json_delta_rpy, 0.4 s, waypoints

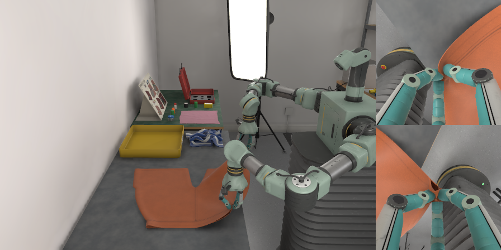R 407 -204 838, -1 0 -100, -100 0 1, 4, tips 0 -14 145, 9 1 146, -7 1 146. L 508 212 786, -1 1 -100, 100 0 -1, 7, tips 0 17 145, -1 1 144, -14 -7 144. Base. Camera 627 1270 1542, 5 -93 -37, -100 -5 -2

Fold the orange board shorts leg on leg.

{"right": {"position": {"x": -42.0, "y": -0.1, "z": 19.2}, "rotation": {"roll": -0.3, "pitch": -0.3, "yaw": 0.0}, "grip": 0.15, "thumb": {"thumb_x": 0.0, "thumb_y": 20.7, "thumb_z": -12.7}, "index": {"index_x": -30.2, "index_y": -13.9, "index_z": -23.7}, "middle": {"middle_x": 28.5, "middle_y": -14.3, "middle_z": -24.5}}, "left": {"position": {"x": -46.1, "y": -0.1, "z": 12.7}, "rotation": {"roll": 0.0, "pitch": 0.1, "yaw": 0.1}, "grip": 0.08, "thumb": {"thumb_x": 0.0, "thumb_y": -19.7, "thumb_z": -10.5}, "index": {"index_x": -23.1, "index_y": 13.3, "index_z": -21.1}, "middle": {"middle_x": 24.0, "middle_y": 13.0, "middle_z": -16.1}}}
